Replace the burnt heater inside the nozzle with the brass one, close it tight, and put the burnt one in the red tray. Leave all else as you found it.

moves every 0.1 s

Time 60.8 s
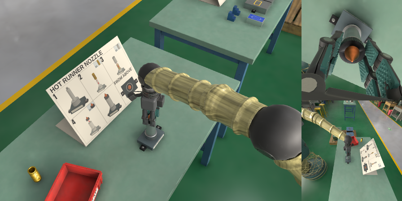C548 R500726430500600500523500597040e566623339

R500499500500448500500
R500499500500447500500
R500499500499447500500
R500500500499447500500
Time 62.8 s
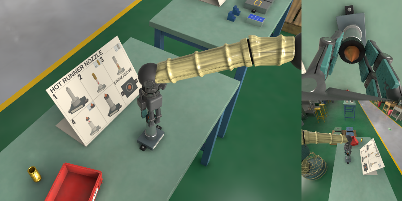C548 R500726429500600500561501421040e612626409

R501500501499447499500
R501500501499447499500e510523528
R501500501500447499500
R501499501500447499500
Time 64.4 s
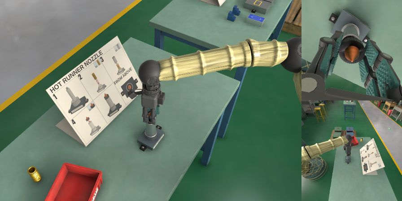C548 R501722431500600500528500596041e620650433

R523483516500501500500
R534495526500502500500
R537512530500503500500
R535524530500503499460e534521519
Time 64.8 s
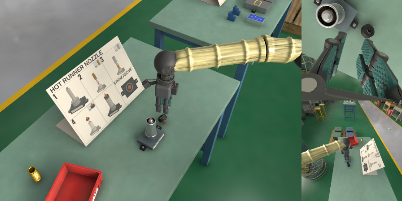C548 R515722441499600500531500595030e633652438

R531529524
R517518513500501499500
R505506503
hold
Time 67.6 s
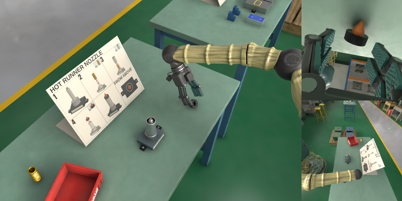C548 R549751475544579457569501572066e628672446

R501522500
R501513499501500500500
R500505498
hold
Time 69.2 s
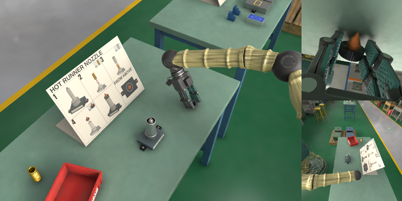C548 R550757475544579457569500572040e626675447

hold
hold
R500494499502501501500
R500486500506502503500
R500480499510503506500
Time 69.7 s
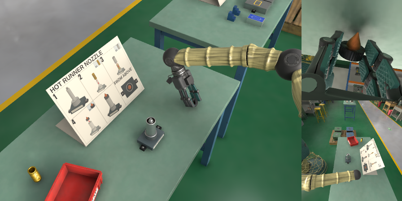C548 R550754476541582461571498571040e629673447

R498478496513504509500
R496482493515504510500e533488501
R495491490515504509500e531494502
R494498489515505509500e527497502
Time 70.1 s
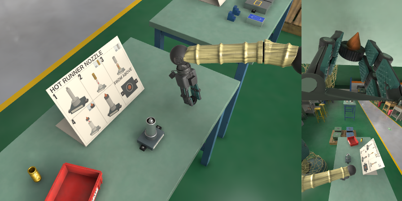C548 R548749473527594479576493565040e642668447

R494500489516505510500e527496501
R494500489516505510500
R494500489515505510500
R495501490515505510500
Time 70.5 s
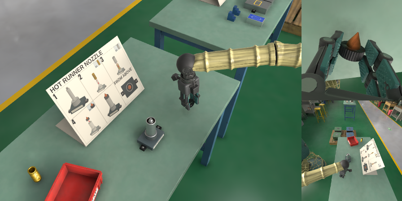C548 R545749468512599500582490557040e652665446

R495500491515504510500
R495500491516504510500
R494500490516505510500
R494499489515505510500e510494497
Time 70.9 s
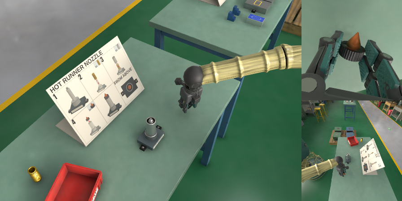C548 R543750465499597524587489548040e659662445

R495498489515504510500e508494497
R495499489515505510500e503491495
R494499489516505510500e498488494
R494499489516505510500
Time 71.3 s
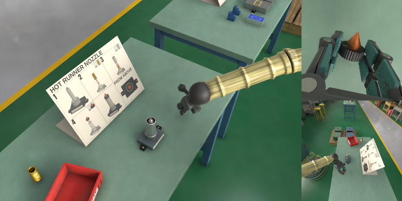C548 R540750460488588546592492539040e660658443

R495499489516504510500
R495500489515504510500
R494499489515505510500e483491495
R495502490514505509500e480495497
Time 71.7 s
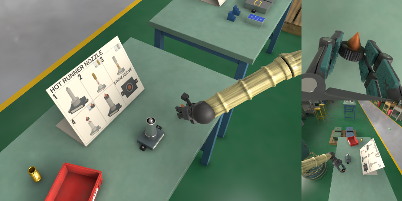C548 R538750456480573566595498531040e655653441

R496507491512503507500e479498498
R497512494508502505500e482502500
R499514497504501502500e487505501
R500512499
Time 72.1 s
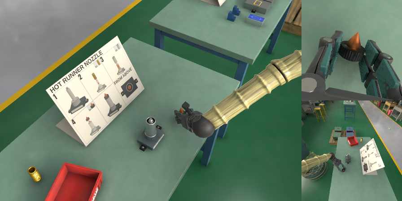C548 R537756454478564573596500528040e647654440

hold
hold
hold
hold
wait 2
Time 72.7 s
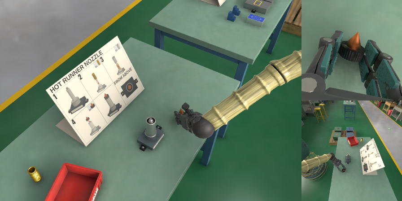C548 R537757454478565573596500528040e646654441

hold
hold
R500499499500500500528
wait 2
R501499499
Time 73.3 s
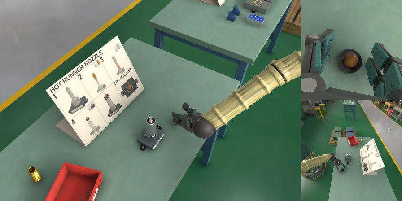C548 R537756454478565573596500528069e647654441

hold
hold
hold
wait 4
R500498498
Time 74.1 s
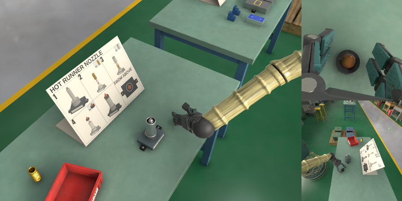C548 R537756454479565573596500528068e647654441

R501489494
R503477488e508489495
R503464481500499500500e513485492
R499458477500496500500e515482490
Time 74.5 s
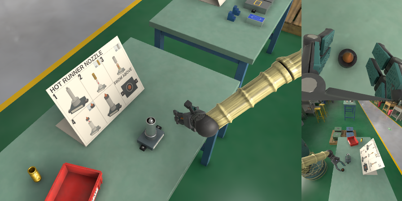C548 R538745448477565573595500530068e650650438

R488463475499490499500e511485491
R478471476499485499500e506489493
R473480479499483499500e503494496
R471484480498482498500e501497498
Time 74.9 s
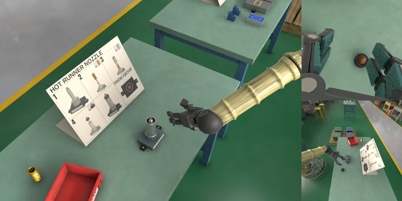C548 R528734438463566565587499550068e653645435

R471485480498481498500
R471485480498481499500
R471485480498481499500e500500500
R471487481498481499500e498502501
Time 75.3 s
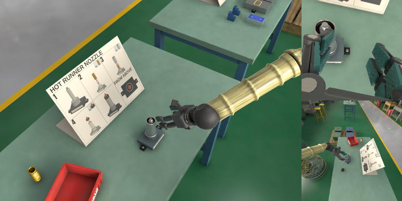C548 R516727430449569551570499572068e652643434

R469495485498483499500e492503502
R469505489498485500500
R473518497499490500500
R479526504500494500500
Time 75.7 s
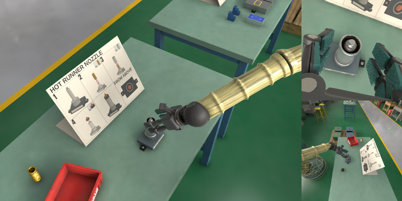C548 R504731427441570540556499583068e646644434

R485526506e483512506
R490521506
R495512504
hold
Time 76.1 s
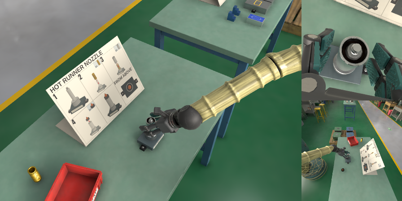C548 R500738430440570539555500584068e640648436

hold
hold
R500500500500500500460
R500500499500500500460
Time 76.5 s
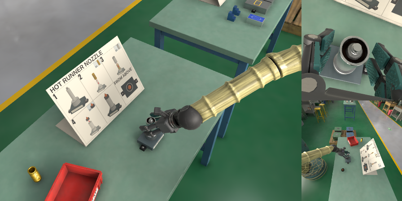C548 R500738430440570539555500584062e640648436

R500499499500500500460
R500499499500500500460
R500500500500500500490
R500500499500500500490
R500498499500500500490
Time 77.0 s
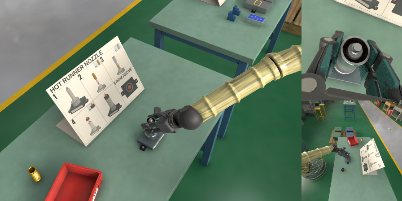C548 R500738429440570539555500584039e640648436

R500488499
R500475499e508491496
R500463498e511487493
R500456499e512485491
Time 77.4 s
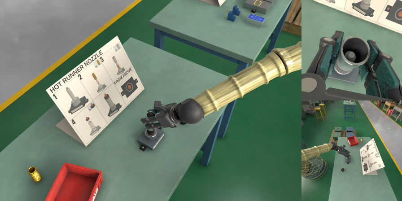C548 R500727429440570539555500584039e643644434

R500454503e514486492
R500457509e513489494
R499471525e511499500
R498487541e509510507
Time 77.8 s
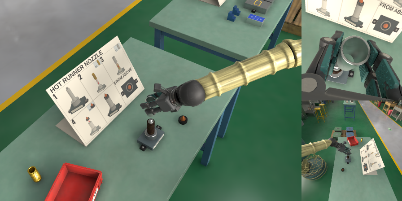C548 R500712437440570539555500584039e649640432

R497504551e506518513
R497514551e503521514
R498523546e500522514
R498530541e497521513
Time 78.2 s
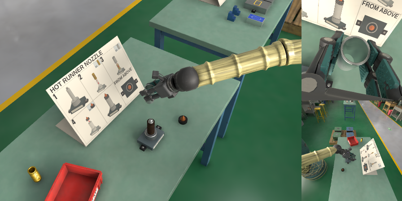C548 R499719458440570539555500584039e650649438

R499539532e494520512
R499546521e490520510
R500550509e490520509
R500548502e489519509
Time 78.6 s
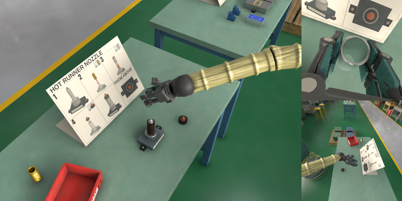C548 R498740467440570539555500584039e647657442

R501539498e491515507
R501527497e494511505
R501515498e496508503
R500508498
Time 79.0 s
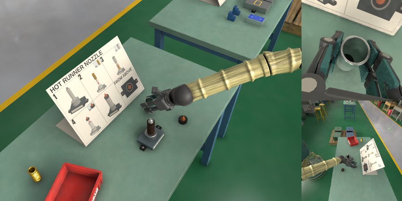C548 R498751467440570539555500584039e644663445

R500503498
hold
hold
R500501500500500500526
hold
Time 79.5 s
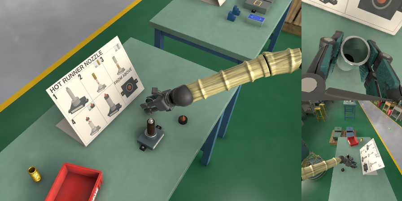C548 R498751467440570539555500584039e644663445

hold
hold
R501497498
R505488495
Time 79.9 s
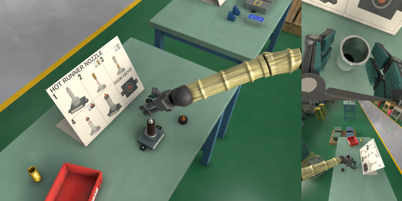C548 R499751467440570539555500584066e644663445

R510476492
R515463488e523489496
R516456481e525487495
R513456474e519483492
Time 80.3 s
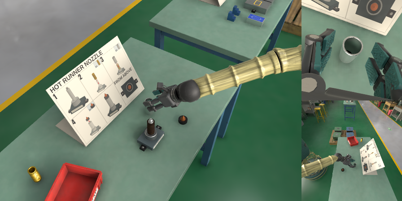C548 R504737461440569539554500584066e653659443

R508459467e512480490
R504463461e505478488
R503466458e501476486
R502473453e497477485
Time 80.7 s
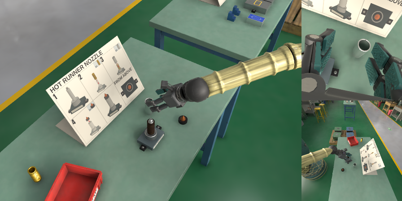C548 R506721446440570539555500584066e657650438

R502483451e493479486
R499501456e487484490
R495517466e481491494
R492529483e479501499
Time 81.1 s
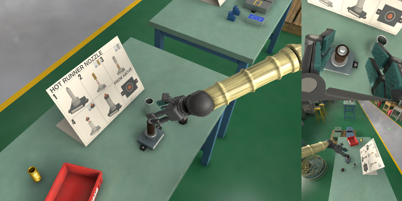C548 R506720428440570539555500584066e651643434

R490532498e480509504
R490533505e482511506
R490532506e482512506
R492528505e485511505
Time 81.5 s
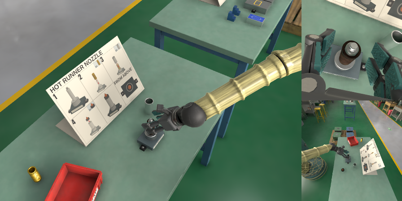C548 R502734428440570539555500584066e643647436

R494521503e488509504
R497511501
hold
hold
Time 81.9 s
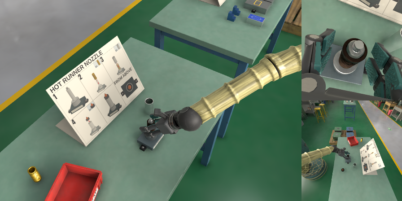C548 R500740430440570539555500584066e639649437

hold
R500500500500500500460
R500500500500500500460
R500500499500500500460
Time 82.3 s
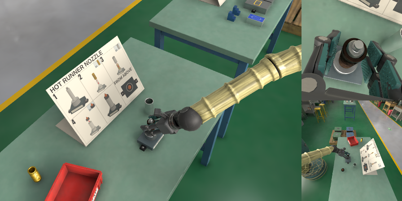C548 R500740430440570539555500584037e640649437

R500499499500500500463
R500498500
R500488500
R500475499e507490494
